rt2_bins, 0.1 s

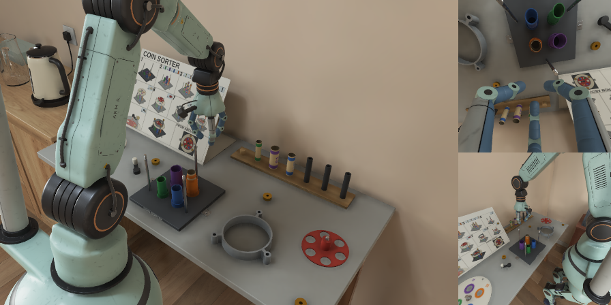R 428 69 193, 2 0 -100, 64 76 1, 36, tips 0 -26 146, 23 13 147, -23 13 146. Base. Camera -310 -558 847, 64 48 -59, 61 -79 1

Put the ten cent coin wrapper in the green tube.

0 147 123 123 128 128 118 189 128 128 128 128 128 128 128 128 128 128 128 128
